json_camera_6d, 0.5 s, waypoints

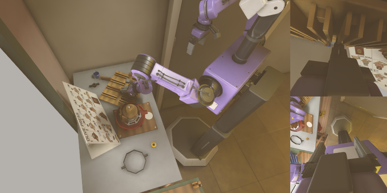R 263 -259 925, -2 52 86, 70 -60 38, 94. L -153 -45 1226, -75 7 66, -38 77 -51, 8. Base. Camera 1085, 2 -52 -86
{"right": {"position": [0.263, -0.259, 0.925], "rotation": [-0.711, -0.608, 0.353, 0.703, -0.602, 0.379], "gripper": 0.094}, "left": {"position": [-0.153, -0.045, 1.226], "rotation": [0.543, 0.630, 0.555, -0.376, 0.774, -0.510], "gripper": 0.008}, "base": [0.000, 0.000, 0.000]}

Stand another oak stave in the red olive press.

{"right": {"position": [0.263, -0.259, 0.925], "rotation": [-0.711, -0.609, 0.352, 0.703, -0.602, 0.379], "gripper": 0.094}, "left": {"position": [-0.152, -0.066, 1.185], "rotation": [0.571, 0.617, 0.542, -0.345, 0.779, -0.524], "gripper": 0.000}, "base": [0.000, 0.000, 0.000]}
